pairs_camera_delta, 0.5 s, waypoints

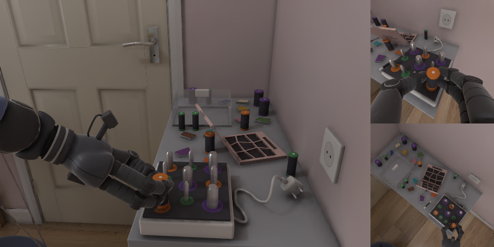R -54 113 564, 77 41 48, 33 39 -86, 22, tips 0 -22 176, 15 22 178, -15 22 178. Base. Camera 441, -3 -91 -41

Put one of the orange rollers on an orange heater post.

position x=+0 y=+9 z=+4 rotation rx=+0.1 ry=+0.0 rz=-0.1 grip=+2 thumb thumb_x=+0 thumb_y=-1 thumb_z=+0 index index_x=+0 index_y=+2 index_z=+0 middle middle_x=+0 middle_y=+2 middle_z=+0 | base forward=+0 left=+0 turn_left=+0.0
